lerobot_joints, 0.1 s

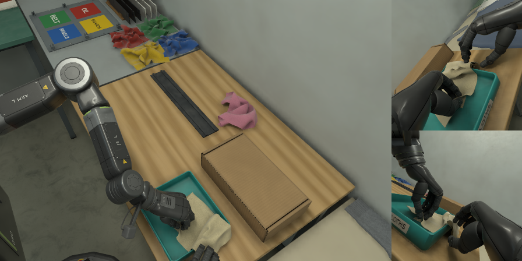R joints -18 65 -3 124 148 3 -78, 430 -251 38, 55 48 -69, 70 18 69, 30, tips 15 24 124, 21 69 125, 4 69 125, -13 69 122, -27 72 109. L joints 105 1 -115 102 46 -53 91, 435 -145 21, 8 -6 -99, -82 56 -10, 0, tips 15 -42 122, 19 -57 125, 3 -55 124, -12 -51 122, -28 -53 109. Torso joints 258. Base. Camera 282 -465 841, 36 55 -76, 84 -54 0
{"right_j1.pos": -18.5, "right_j2.pos": 65.4, "right_j3.pos": -3.2, "right_j4.pos": 124.3, "right_j5.pos": 147.7, "right_j6.pos": 2.7, "right_j7.pos": -78.1, "right_grip.pos": 31, "right_thumb_x.pos": 14.9, "right_thumb_y.pos": 24.1, "right_thumb_z.pos": 124.3, "right_index_x.pos": 21.2, "right_index_y.pos": 69.3, "right_index_z.pos": 125.2, "right_middle_x.pos": 4.1, "right_middle_y.pos": 69.4, "right_middle_z.pos": 125.4, "right_ring_x.pos": -12.6, "right_ring_y.pos": 69.3, "right_ring_z.pos": 121.9, "right_little_x.pos": -27.3, "right_little_y.pos": 71.7, "right_little_z.pos": 109.3, "left_j1.pos": 104.6, "left_j2.pos": 1.2, "left_j3.pos": -115.3, "left_j4.pos": 102.2, "left_j5.pos": 46.2, "left_j6.pos": -52.8, "left_j7.pos": 90.9, "left_grip.pos": 0, "left_thumb_x.pos": 15.4, "left_thumb_y.pos": -42.2, "left_thumb_z.pos": 122.5, "left_index_x.pos": 19.3, "left_index_y.pos": -56.8, "left_index_z.pos": 125.1, "left_middle_x.pos": 3.4, "left_middle_y.pos": -55.2, "left_middle_z.pos": 124.3, "left_ring_x.pos": -12.5, "left_ring_y.pos": -51.0, "left_ring_z.pos": 121.8, "left_little_x.pos": -27.6, "left_little_y.pos": -53.2, "left_little_z.pos": 109.1, "t1.pos": 257.9, "forward.pos": 0.0, "left.pos": 0.0, "turn_left.pos": 0.0}

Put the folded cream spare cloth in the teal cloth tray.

{"right_j1.pos": -18.4, "right_j2.pos": 65.4, "right_j3.pos": -3.3, "right_j4.pos": 124.3, "right_j5.pos": 147.7, "right_j6.pos": 2.7, "right_j7.pos": -78.1, "right_grip.pos": 31, "right_thumb_x.pos": 15.1, "right_thumb_y.pos": 24.0, "right_thumb_z.pos": 124.3, "right_index_x.pos": 21.2, "right_index_y.pos": 69.2, "right_index_z.pos": 125.2, "right_middle_x.pos": 4.1, "right_middle_y.pos": 69.9, "right_middle_z.pos": 125.4, "right_ring_x.pos": -12.6, "right_ring_y.pos": 69.4, "right_ring_z.pos": 121.9, "right_little_x.pos": -27.3, "right_little_y.pos": 71.9, "right_little_z.pos": 109.3, "left_j1.pos": 106.2, "left_j2.pos": 2.0, "left_j3.pos": -114.3, "left_j4.pos": 103.0, "left_j5.pos": 48.6, "left_j6.pos": -53.0, "left_j7.pos": 89.5, "left_grip.pos": 0, "left_thumb_x.pos": 19.2, "left_thumb_y.pos": -68.0, "left_thumb_z.pos": 109.5, "left_index_x.pos": 19.6, "left_index_y.pos": -39.5, "left_index_z.pos": 117.9, "left_middle_x.pos": 4.3, "left_middle_y.pos": -47.7, "left_middle_z.pos": 121.2, "left_ring_x.pos": -12.5, "left_ring_y.pos": -50.4, "left_ring_z.pos": 121.8, "left_little_x.pos": -27.6, "left_little_y.pos": -53.4, "left_little_z.pos": 109.1, "t1.pos": 258.0, "forward.pos": 0.0, "left.pos": -0.1, "turn_left.pos": 0.0}
